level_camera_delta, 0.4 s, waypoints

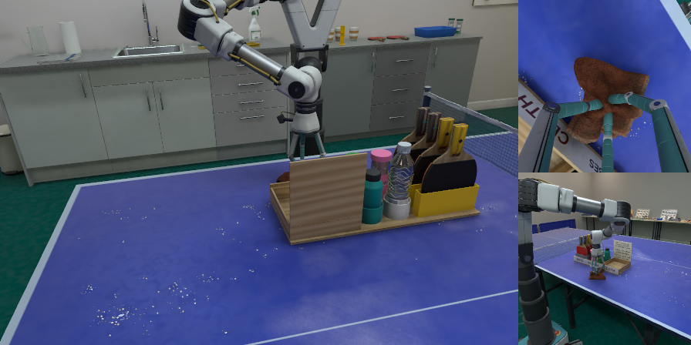R 123 542 1089, 0 100 0, 85 0 52, 13, tips 0 -8 198, 16 4 198, -7 11 198. Base. Camera 576, -2 44 90, 100 4 0

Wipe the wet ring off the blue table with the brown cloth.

R499508500500500500487t500518493i475491490m517484491 B500500500
